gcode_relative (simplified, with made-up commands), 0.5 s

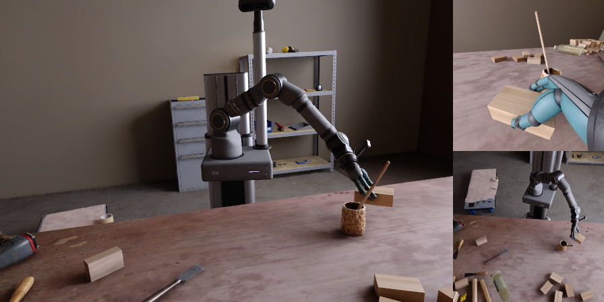R 421 485 79, 31 60 -74, 89 -45 0, 55, tips 12 4 105, 17 72 106, 4 73 105. Camera 1392 94 477, -97 -7 -24, -6 100 -6

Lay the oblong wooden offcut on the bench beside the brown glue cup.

G91 G1 X44.2 Y33.2 Z-37.0 A-0.1 B0.1 C2.9 S40.6
M100 (thumb) 1.2 0.5 -0.3
